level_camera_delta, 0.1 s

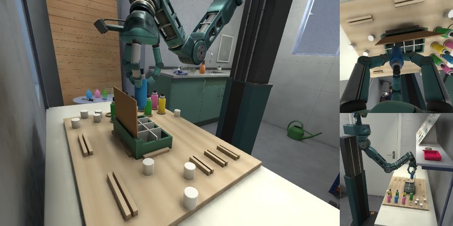R -74 75 431, 0 100 0, 6 0 100, 28, tips 0 -21 152, 19 11 152, -20 12 152. Base. Camera 1158, 3 35 94, 100 -8 0

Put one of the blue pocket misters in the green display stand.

R515539479499500500485t500516493i480488489m520488489
